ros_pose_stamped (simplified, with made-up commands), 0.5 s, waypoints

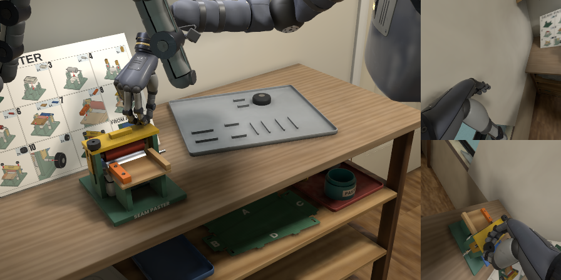R 558 -199 151, 0 0 -100, 39 92 0, 17, tips 15 30 124, 23 60 125, 6 64 125, -10 41 56, -22 42 51. L 397 463 515, 0 0 -100, -100 0 0, 96, tips 15 12 123, 21 -106 124, 4 -106 125, -13 -107 122, -28 -104 102. Base. Camera 282 738 619, 12 -87 -48, -99 -12 -4
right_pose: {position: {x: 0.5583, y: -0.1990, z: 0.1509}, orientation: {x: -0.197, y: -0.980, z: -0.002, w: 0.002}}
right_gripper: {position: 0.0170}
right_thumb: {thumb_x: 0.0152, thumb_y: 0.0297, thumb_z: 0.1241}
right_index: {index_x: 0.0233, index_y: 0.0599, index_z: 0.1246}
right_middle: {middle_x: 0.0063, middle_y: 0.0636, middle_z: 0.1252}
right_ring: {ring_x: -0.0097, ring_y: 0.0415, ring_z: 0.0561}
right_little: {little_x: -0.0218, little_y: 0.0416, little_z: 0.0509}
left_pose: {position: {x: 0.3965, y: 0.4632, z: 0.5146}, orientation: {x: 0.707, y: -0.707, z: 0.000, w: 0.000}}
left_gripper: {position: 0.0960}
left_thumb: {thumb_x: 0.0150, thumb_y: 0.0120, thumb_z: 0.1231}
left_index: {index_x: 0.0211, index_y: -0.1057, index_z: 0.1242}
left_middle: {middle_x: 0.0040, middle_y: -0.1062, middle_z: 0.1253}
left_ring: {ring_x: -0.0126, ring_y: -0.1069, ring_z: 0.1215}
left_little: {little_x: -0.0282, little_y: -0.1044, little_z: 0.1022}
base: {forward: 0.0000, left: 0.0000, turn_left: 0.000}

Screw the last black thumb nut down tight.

right_pose: {position: {x: 0.5584, y: -0.1986, z: 0.1507}, orientation: {x: -0.258, y: -0.966, z: -0.002, w: 0.002}}
right_gripper: {position: 0.0017}
right_thumb: {thumb_x: 0.0181, thumb_y: 0.0647, thumb_z: 0.1091}
right_index: {index_x: 0.0213, index_y: 0.0468, index_z: 0.1196}
right_middle: {middle_x: 0.0055, middle_y: 0.0456, middle_z: 0.1172}
right_ring: {ring_x: -0.0105, ring_y: 0.0433, ring_z: 0.0553}
right_little: {little_x: -0.0215, little_y: 0.0417, little_z: 0.0509}
left_pose: {position: {x: 0.3968, y: 0.4638, z: 0.5143}, orientation: {x: 0.707, y: -0.707, z: 0.000, w: 0.000}}
base: {forward: -0.0002, left: -0.0001, turn_left: 0.000}
